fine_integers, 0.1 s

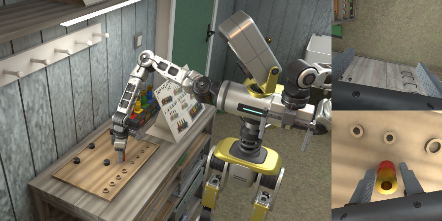R 190 -536 849, 0 0 -100, 91 41 0, 46. L 381 135 1311, 0 0 -100, 0 100 0, 110. Base. Camera 1250 156 1857, -78 -35 -51, -44 89 6
18952,-53584,84863,-16999,-26382,3,4565,38077,13547,131133,-13,31400,-13,11000,0,0,0

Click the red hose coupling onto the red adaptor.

18955,-53586,84861,-17003,-26383,4,1565,38078,13545,131129,-12,31401,-10,11000,-21,0,0
